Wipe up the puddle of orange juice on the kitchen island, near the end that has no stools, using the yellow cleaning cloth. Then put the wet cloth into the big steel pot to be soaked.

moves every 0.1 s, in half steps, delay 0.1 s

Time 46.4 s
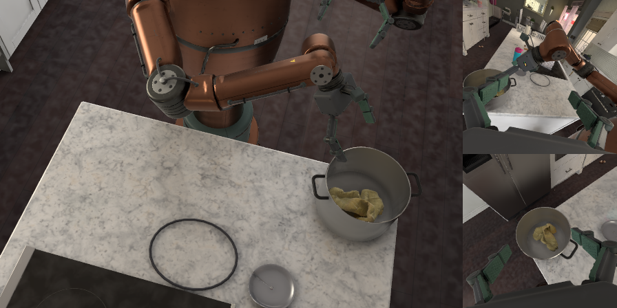C559 R594759415550578462440500420137e478733429 L583721471452536420412485545138e657770546

hold
hold
hold
hold
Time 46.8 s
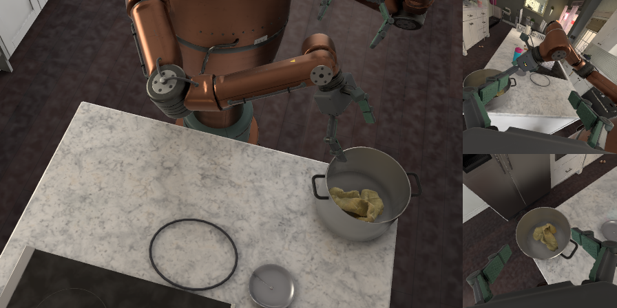C559 R594759415550578462440500420137e478733429 L583721471453536420412485545138e657770546

hold
hold
hold
hold
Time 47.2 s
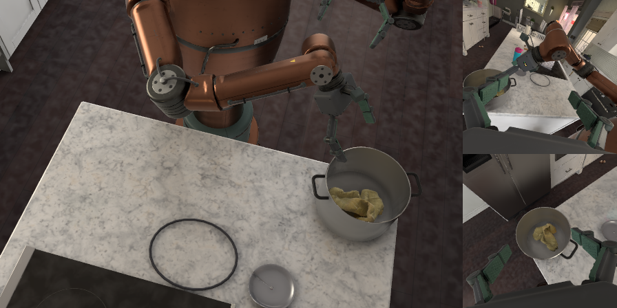C559 R594759415550578462440500420137e478733429 L583721471453536420412485545138e657770546

hold
hold
hold
hold
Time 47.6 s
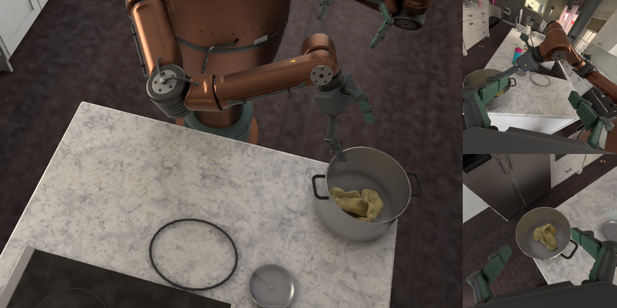C559 R594759415550578462440500420137e478733429 L583721471453536420412485545138e657770546

done
